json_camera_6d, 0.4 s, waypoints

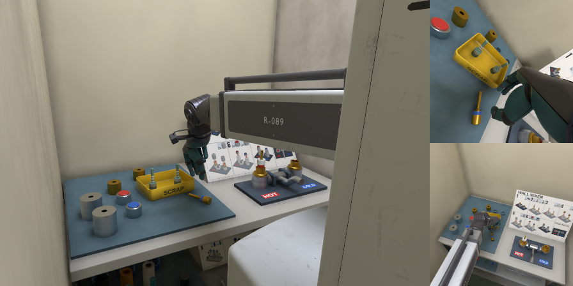R -52 93 905, 22 94 25, -43 -14 89, 36, tips 15 22 122, 23 73 123, 7 73 123, -8 32 78, -18 32 70. Base. Camera 433, 2 -96 -28
{"arm": {"position": [-0.052, 0.093, 0.905], "rotation": [-0.873, 0.308, -0.379, -0.435, -0.138, 0.890], "gripper": 0.036, "thumb": [0.015, 0.022, 0.122], "index": [0.023, 0.073, 0.123], "middle": [0.007, 0.073, 0.123], "ring": [-0.008, 0.032, 0.078], "little": [-0.018, 0.032, 0.070]}, "base": [0.000, 0.000, 0.000]}

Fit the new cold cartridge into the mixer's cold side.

{"arm": {"position": [-0.053, 0.104, 0.900], "rotation": [-0.920, 0.393, 0.018, -0.040, -0.138, 0.990], "gripper": 0.036, "thumb": [0.015, 0.022, 0.122], "index": [0.023, 0.074, 0.123], "middle": [0.007, 0.073, 0.123], "ring": [-0.008, 0.032, 0.078], "little": [-0.018, 0.032, 0.071]}, "base": [0.000, 0.000, 0.000]}
